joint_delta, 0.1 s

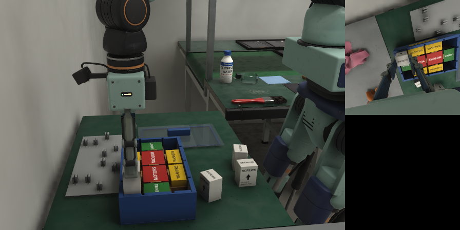R joints -18 54 14 81 -15 47 37, 551 266 890, 0 0 -100, 1 -100 0, 40. Torso joints 429. Camera 530 823 1217, -10 -92 -39, -99 11 0

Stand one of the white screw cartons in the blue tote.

R499505498500499494501491
